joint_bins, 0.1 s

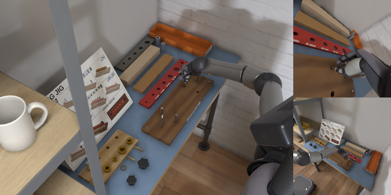R joints 86 83 74 67 69 43 -132, 466 -607 67, 0 0 -100, 66 -75 0, 5, tips 13 30 104, 20 48 105, 5 47 105, -8 36 48. Torso joints 808. Base. Camera 207 437 1113, 27 -62 -74, -92 -40 0

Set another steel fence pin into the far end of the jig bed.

127 127 128 127 128 127 128 0 128 128 128 128 128 128 128 128 128 128 128 128 128 128 128 128
